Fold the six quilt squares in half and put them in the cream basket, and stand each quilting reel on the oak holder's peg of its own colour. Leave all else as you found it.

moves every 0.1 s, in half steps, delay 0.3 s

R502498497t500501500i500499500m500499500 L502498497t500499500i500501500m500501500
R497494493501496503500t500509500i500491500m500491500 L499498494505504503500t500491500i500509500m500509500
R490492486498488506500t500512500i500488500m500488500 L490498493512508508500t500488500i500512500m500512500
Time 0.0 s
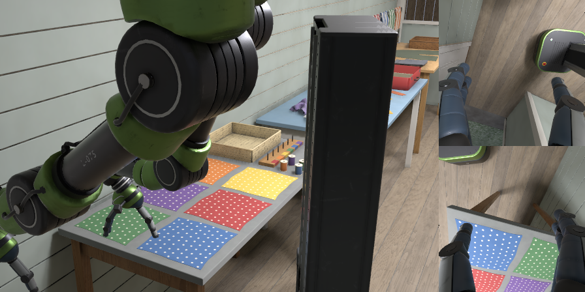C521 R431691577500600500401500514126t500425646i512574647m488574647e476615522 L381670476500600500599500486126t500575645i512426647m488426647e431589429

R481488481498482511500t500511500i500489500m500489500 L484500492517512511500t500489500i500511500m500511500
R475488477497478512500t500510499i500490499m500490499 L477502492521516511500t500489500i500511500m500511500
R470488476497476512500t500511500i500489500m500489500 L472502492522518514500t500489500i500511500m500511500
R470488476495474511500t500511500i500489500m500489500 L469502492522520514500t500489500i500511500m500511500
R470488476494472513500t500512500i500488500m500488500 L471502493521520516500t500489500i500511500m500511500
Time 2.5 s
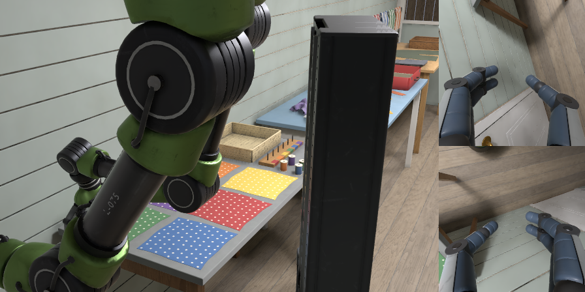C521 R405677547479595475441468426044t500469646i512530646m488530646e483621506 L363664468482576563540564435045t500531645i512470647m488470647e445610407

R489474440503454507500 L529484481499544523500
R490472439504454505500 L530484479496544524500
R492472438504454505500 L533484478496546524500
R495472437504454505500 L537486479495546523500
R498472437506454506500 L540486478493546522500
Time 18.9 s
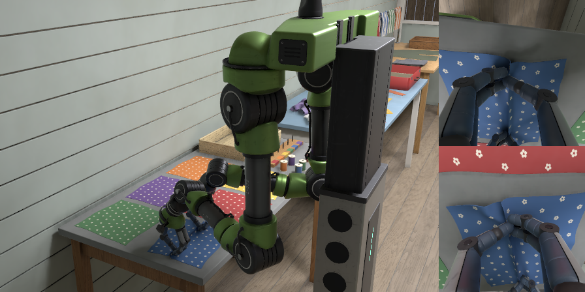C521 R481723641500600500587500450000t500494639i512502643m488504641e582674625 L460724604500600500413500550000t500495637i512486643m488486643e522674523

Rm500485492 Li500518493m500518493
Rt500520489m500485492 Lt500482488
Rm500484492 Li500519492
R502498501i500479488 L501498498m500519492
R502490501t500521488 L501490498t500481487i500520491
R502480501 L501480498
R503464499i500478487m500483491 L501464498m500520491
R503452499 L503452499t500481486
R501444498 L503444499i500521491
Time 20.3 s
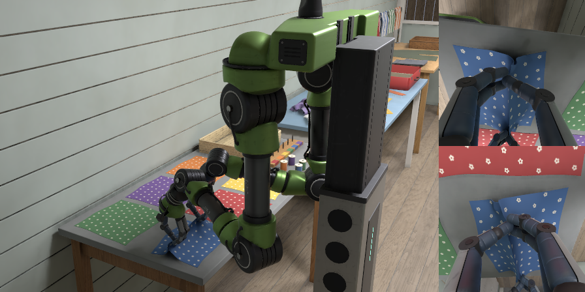C521 R481713641500600500587500450000t500493640i512501644m488503643e581674625 L460713604500600500414500550000t500494639i512486644m488486644e522674524

R503442499 L501442498
R501442498 L501442498
R503444499 L501442498
R501444498 L501442498
R500442500 L501444498
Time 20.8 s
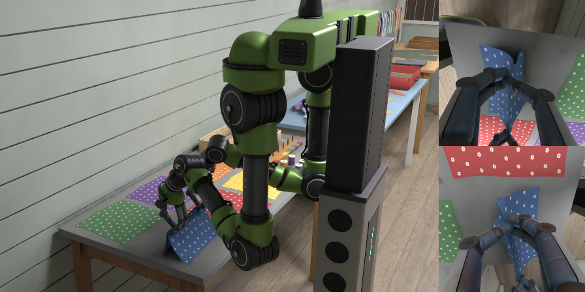C521 R481701641500600500587500450000t500494640i512501644m488503643e578674625 L460701604500600500413500550000t500494639i512486644m488486644e520675527

R502444501 L501444498
R503450499 L501450498
R503458499 L501458498
R503470499 L501470498
R501478498 L501480498
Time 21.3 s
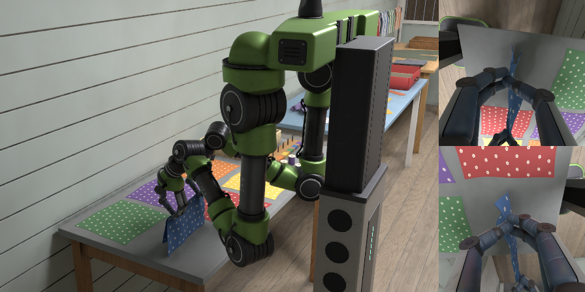C521 R481689641500600500587500450000t500494640i512501644m488503643e573675626 L460689604500600500413500550000t500494639i512486644m488486644e517675531

L501488498
R501494498
hold
hold
hold
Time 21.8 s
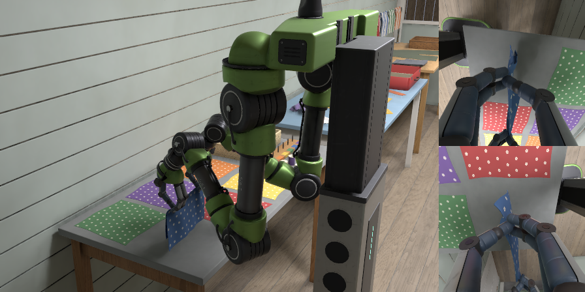C521 R481684641500600500587500450000t500494640i512501644m488503643e569675626 L460684604500600500413500550000t500494639i512486644m488486644e515674534

hold
hold
hold
hold
hold
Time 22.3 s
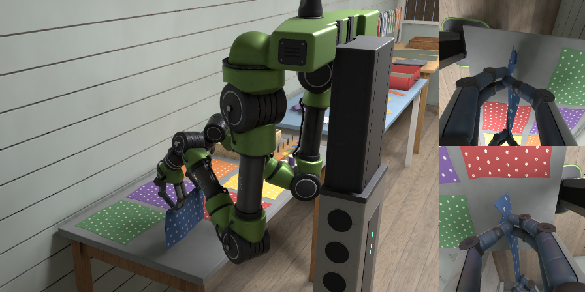C521 R481684641500600500587500450000t500494640i512501644m488503643e569675626 L460684604500600500413500550000t500494639i512486644m488486644e515674534

hold
hold
hold
hold
hold
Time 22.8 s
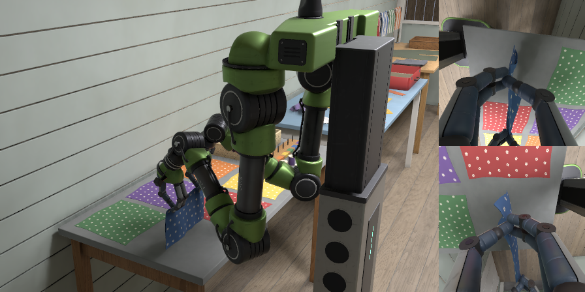C521 R481684641500600500587500450000t500494640i512501644m488503643e569675626 L460684604500600500413500550000t500494639i512486644m488486644e515674534

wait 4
R488488507 L488488504
R472476513 L474476511
R452460523 L451460521
R436452530 L437452528500498500500
R427448536500498500500 L426450533
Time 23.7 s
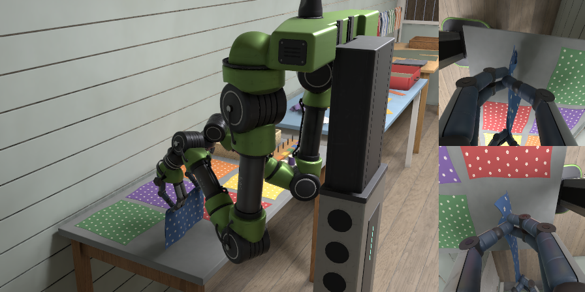C521 R481683641500600500587500450000t500494640i512501644m488503643e569675626 L459683604500600500413500550000t500494639i512486644m488486644e515674534

R423450538 L425452535
R423458538 L422460536
R422468540502500501500 L423468538501500503500
R422478540502500504500 L420476539502500504500
R421482542504500505500 L419482541
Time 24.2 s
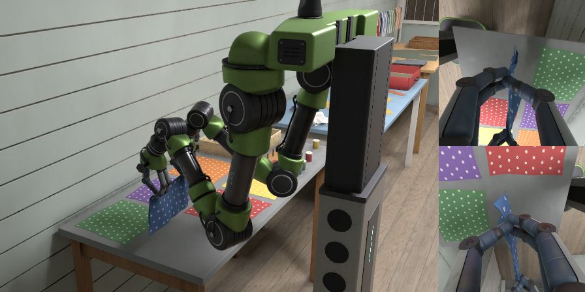C521 R466674648500600500587500451000t500494640i512501644m488503643e551672629 L445674611500600500413500549000t500494639i512486644m488486644e504672547

R421486542503500507500 L419484541504500505500
R420486543503500507500 L420486543503500507500
R419488545503500507500 L420488543505500508500
R417488547503500507500 L419488545505500508500
R417490547505500508500 L419490545
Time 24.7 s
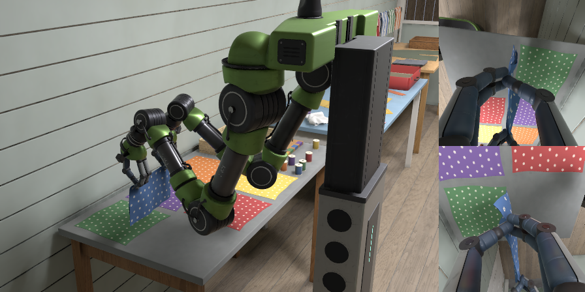C521 R449670656499600501587502451000t500494640i512501644m488503643e535666633 L428670619499600501413498549000t500494639i512486644m488486644e493667558

R417490547505500508500 L416490546503500507500
R416492548505500508500 L417492547503500507500
R418492549 L416492548505500508500
R417492551503500507500 L415494550505500508500
R417494551503502507500 L415494550505500508500
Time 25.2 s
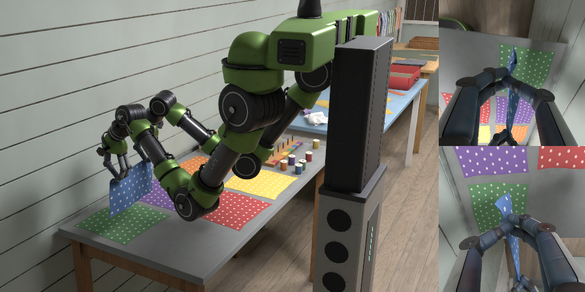C521 R432668666495600503587506451000t500494640i512501644m488503643e523659637 L411668629495600503413494549000t500494639i512486645m488486644e482660566

R413494553505502508500 L414494552
R416496553505500508500 L417496551506500506500
R425496547505500508500 L425496547
R439498539 L437498538504500505500t500481486
R455498528 L455498528
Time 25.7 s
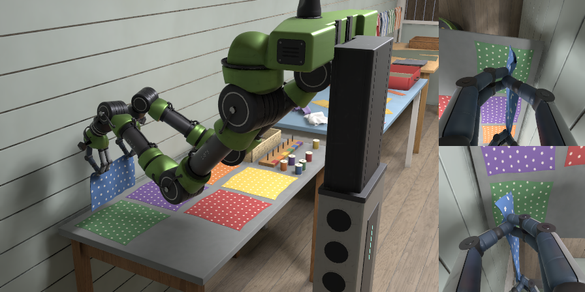C521 R414667676491599505587510451000t500494640i512501644m488503643e511650643 L393667639491599505414490549000t500494639i512486645m488486644e472650573

R471498519 L472498518502500504500
R486498510 L486498510m500521490
R497500505501500503500
R502500501 L500500500
hold
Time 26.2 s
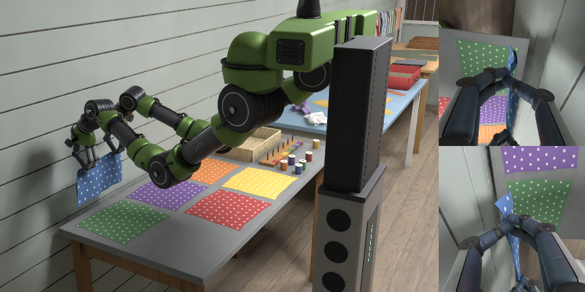C521 R402667683489599506586513451000t500494640i512501644m488503643e503640647 L381667646489599506414487549000t500493639i512486645m488486644e464641579

hold
hold
hold
hold
hold
B500499500
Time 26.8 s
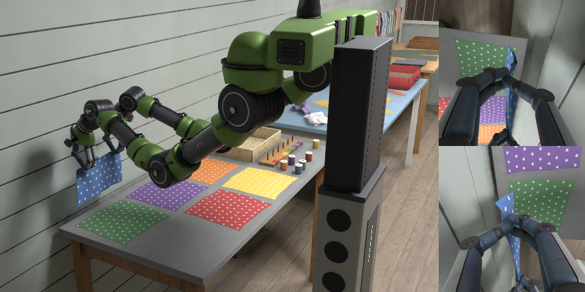C521 R402667684488599507586514451000t500494640i512501644m488503643e503640647 L381667647488599507414486549000t500493639i512486645m488487644e464640579

B500495500
B500490500
B500484500
B500479499
B500473499
B500469499
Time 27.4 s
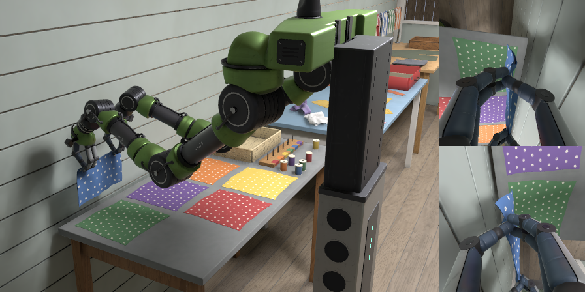C521 R402667685488599507586514451000t500494640i512501644m488503643e504640649 L381667648488599507414486549000t500493639i512486645m488487644e465640580

B500464500
B500459499
B500454499
B499450499
B499447499
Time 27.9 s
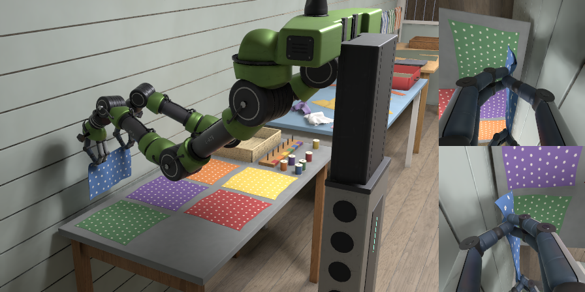C521 R410667698488599507586514451000t500494640i512501644m488503643e511640661 L389667661488599507414486549000t500493639i512486645m488487644e472640593

B500443499
B500439499
B500435499
B499433498
B500430498
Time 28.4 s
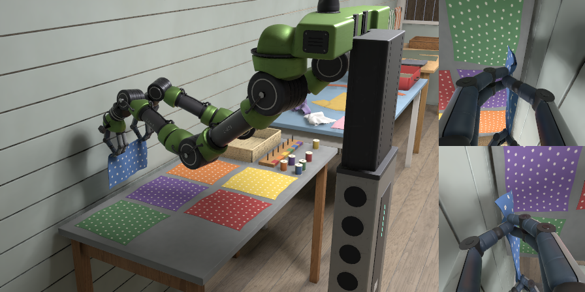C521 R423667721488599507586514451000t500494640i512501644m488503643e524640683 L402667684488599507414486549000t500493639i512486645m488487644e485640616

B500428498
B500426499
B499425499
B499424499
B500423498
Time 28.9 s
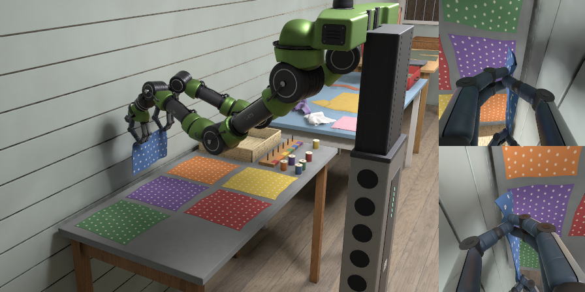C521 R442667752488599507586514450000t500494640i512501644m488503643e542640714 L420667715488599507414486550000t500493639i512486645m488487644e503640646

B500423498
B500422498
B499423498
B499423498
B500425499
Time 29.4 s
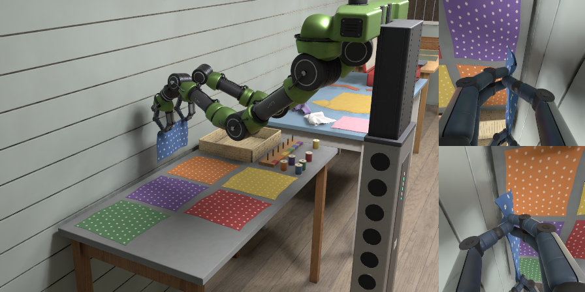C521 R462667786488599507586514450000t500494640i512501644m488503643e563640748 L441667750488599507415486550000t500493639i512486645m488487644e523640680

B500426499
B500428499
B499430498
B500433498
B500436499
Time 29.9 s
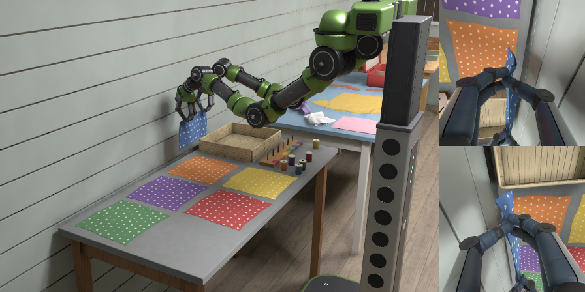C521 R483667821488599507585514450000t500494640i512501644m488503643e584640782 L462667784488599507415486551000t500493639i512486645m488487644e543640714

B500439499
B499442499
B499446499
B500450499
B500455499
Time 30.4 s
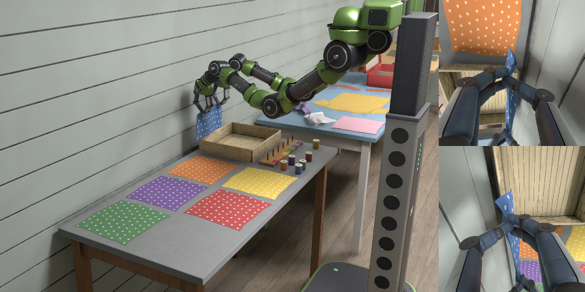C521 R502667851488599507585514449000t500494640i512501644m488503643e602640811 L480667815488599507415486551000t500493639i512486645m488487644e561640744

B500459499
R499498497 B500464499
B500468499
B500474500
B500479500
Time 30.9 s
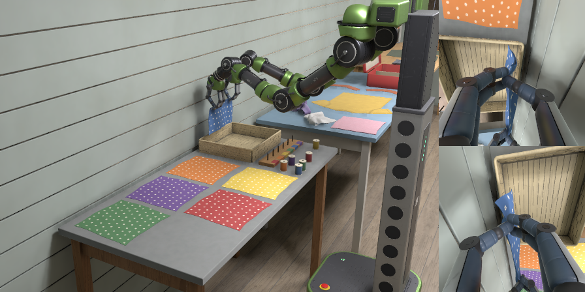C521 R515667873488599507585514449000t500494640i512501644m488503643e615640833 L493667837488599507415486552000t500493639i512486645m488487644e575640766

B500484500
B500489499
hold
hold
hold
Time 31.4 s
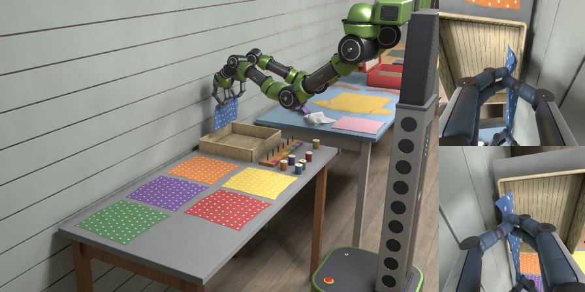C521 R522667884488599507585514449000t500494640i512501644m488503643e622640844 L500667848488599507415486552000t500493639i512486645m488487644e581640777

L500498496
hold
hold
hold
hold
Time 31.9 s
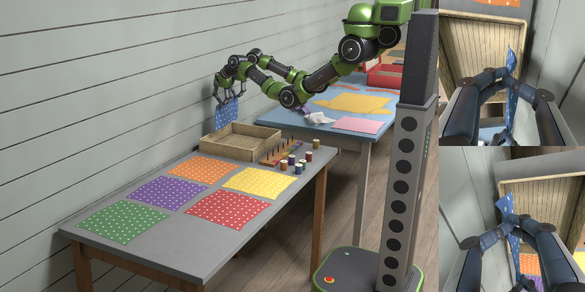C521 R523667885488599507585514449000t500494640i512501644m488503643e623640845 L501667849488599507416486552000t500493639i512486645m488487644e582640778

hold
R498508496 L498510496
R493522496502500501500 L493522496502500501500
R489538495 L488538492
R488548492502500504500 L487546491502498504500
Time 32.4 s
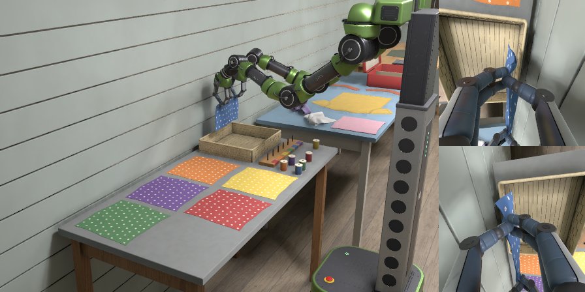C521 R523667885488599507585514449000t500494640i512501644m488503643e623640845 L501667849488599507416486552000t500493639i512486645m488487644e582640778

R489554491 L489552488
R493556488502500504500 L493554486502498504500
R496554488502498504500 L497554486502500504500
R500552488502498504500 L500554486502500504500
R506550487504500505500 L504552486503500507500
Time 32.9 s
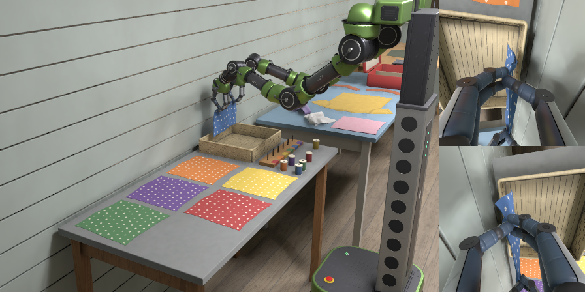C521 R520674884487599508585515449000t500494640i512501644m488503643e623640844 L498674848487599508415485551000t500493639i512486645m488487644e582642776

R514550485505500508500 L513552484503500507500
R524548482506500509500 L524548482505500508500
R534546481505500510500 L532546480506500509500
R536544481505500510500 L537544479507500512500
R539544480505500510500 L539544477507500512500t500481486
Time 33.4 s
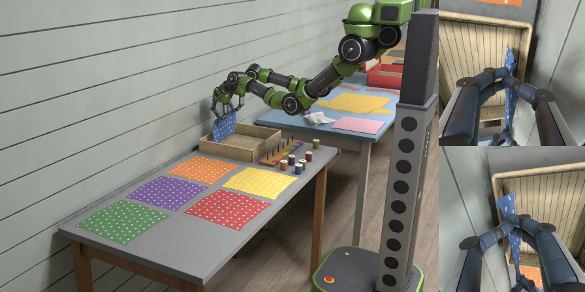C521 R520686882484598510584518450000t500494640i512501645m488503643e626645841 L498686845484598510416481551000t500493639i512486645m488487644e585647773

R539542480507500512500i500477486 L539542477507500512500
R540542478509500513500 L537542476507500512500i500521490
R539540477509500513500 L540542476507500512500
R540540476509500513500 L540540476509500513500
R540540476507500512500 L541540474509500513500
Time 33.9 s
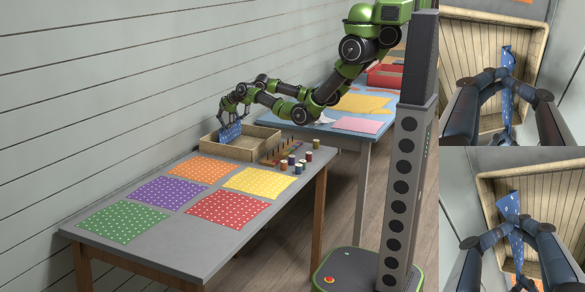C521 R527695878477596514583527451000t500494640i512501645m488503643e637655837 L505695842477596514417473549000t500493639i512486645m488487644e595657765

R541540477509500513500 L540538476509500513500
R541538477507500514500 L540538476507500514500
R541538477507500514500 L540538476507500514500
R542538475507500512500 L541538474509500513500
R542538475507500512500 L541538474507500512500
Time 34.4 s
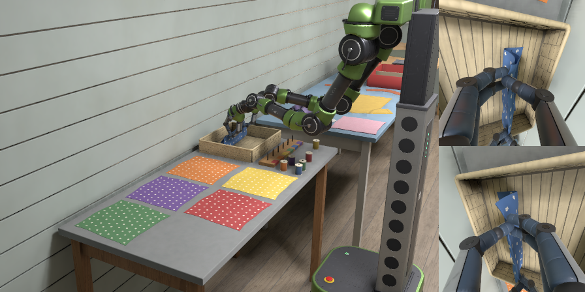C521 R534704873469593519580537453000t500494640i512501645m488503643e650664832 L513704837469593519420463548000t500493638i512486645m488486644e605665756

R542536475506500509500m500482490 L542538472506500509500
R542534475505500508500 L541534474505500508500
R536528478503500507500 L537530476503500507500
R531524482503500507500 L532524480501500506500
R523518486 L524518485502500504500
